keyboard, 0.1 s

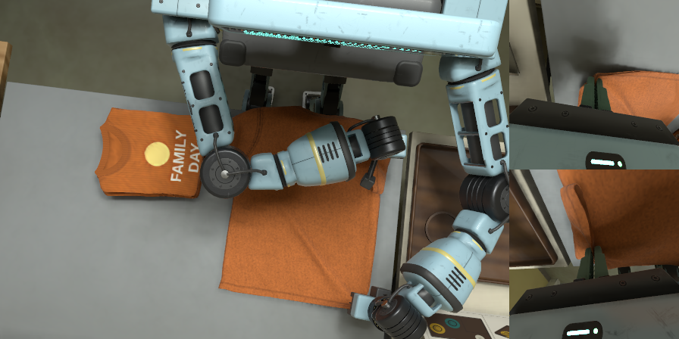R 286 1153 177, 17 99 4, -98 16 9, 4. L 247 1164 -170, -15 99 2, -97 -15 22, 2. Base. Camera 2002, 0 99 11, 100 0 0

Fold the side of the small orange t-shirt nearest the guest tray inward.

R> d1 f5 w1 j1 L> x2
